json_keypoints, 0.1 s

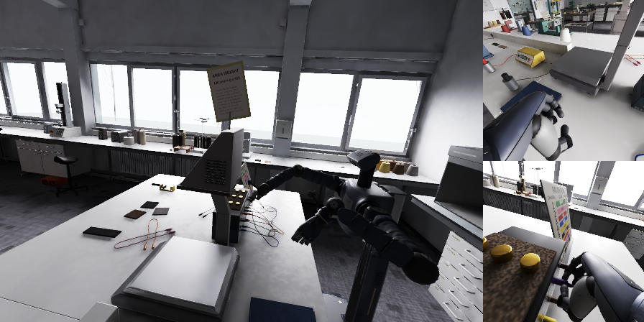R 702 -166 124, 44 -14 -89, -10 -99 11, 1, tips 14 35 106, 18 57 109, 6 45 63, -10 43 56, -22 41 51. L 460 362 221, 31 -37 -88, -64 -76 10, 7, tips 17 -32 107, 18 -63 108, 6 -44 74, -10 -40 66, -22 -39 59. Base. Camera 641 1182 761, 11 -96 -25, -99 -13 7
{"right": {"points": [649.7, -148.9, 231.0, 703.1, -155.9, 123.3, 701.0, -176.6, 125.6], "thumb": [14.5, 35.2, 105.6], "index": [18.3, 56.9, 108.7], "middle": [6.4, 45.3, 62.6], "ring": [-10.2, 43.2, 56.1], "little": [-22.0, 41.4, 50.8]}, "left": {"points": [422.8, 406.7, 326.4, 451.2, 352.1, 222.6, 468.2, 372.3, 220.0], "thumb": [17.2, -31.6, 106.6], "index": [17.7, -62.6, 107.8], "middle": [6.2, -43.5, 74.5], "ring": [-9.9, -40.1, 65.9], "little": [-21.6, -39.3, 59.3]}, "base": [0.0, 0.0, 0.000]}

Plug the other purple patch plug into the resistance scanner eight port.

{"right": {"points": [650.0, -148.8, 231.0, 703.5, -153.9, 122.9, 701.0, -178.3, 125.6], "thumb": [14.5, 32.2, 105.6], "index": [18.3, 59.9, 108.7], "middle": [6.3, 44.5, 62.8], "ring": [-10.1, 42.9, 56.3], "little": [-21.6, 41.4, 50.7]}, "left": {"points": [423.3, 406.5, 326.3, 451.6, 351.8, 222.5, 468.7, 372.1, 219.8], "thumb": [17.1, -31.4, 106.7], "index": [17.5, -62.8, 107.9], "middle": [6.3, -43.6, 74.7], "ring": [-9.9, -40.0, 66.6], "little": [-21.4, -39.4, 59.3]}, "base": [-0.2, 0.0, 0.000]}
